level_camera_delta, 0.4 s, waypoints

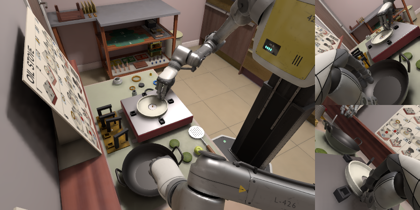R 32 612 693, -25 93 -27, -52 -36 -77, 0, tips 18 46 133, 25 59 136, 7 57 135, -11 46 60. L 27 541 246, -9 98 19, 42 20 -88, 26, tips 15 -30 134, 25 -71 135, 7 -72 135, -11 -43 71. Base. Camera 699, 1 69 72, 100 -1 0

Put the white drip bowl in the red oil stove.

R500507500499499499500t499539477i495476487m498477484r500500500 L500500500500499500501t500500500i500500500m500500500r500500500 B500500500
